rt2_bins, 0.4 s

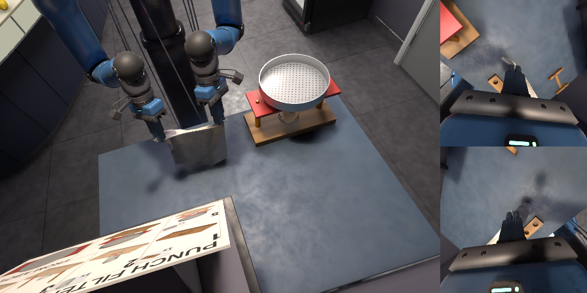R 361 -88 239, 36 0 -93, -66 -71 -25, 2. L 364 101 239, 36 -1 -93, 66 -71 26, 2. Base. Camera 872 53 886, -54 3 -84, 26 95 -13

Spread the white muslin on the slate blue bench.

0 104 124 137 128 126 128 255 103 124 137 128 125 128 241 128 128 128
